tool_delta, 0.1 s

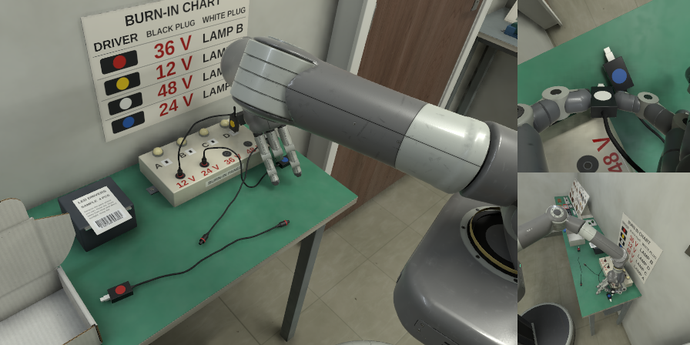R 104 723 889, 34 94 3, 22 -5 -97, 22, tips 0 -25 157, 30 101 174, 0 20 160, -30 106 171. Base. Camera 754, 6 67 74, 100 -8 0

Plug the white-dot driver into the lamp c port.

R500500500500500500485t500502499i500499500m500494497r500505497
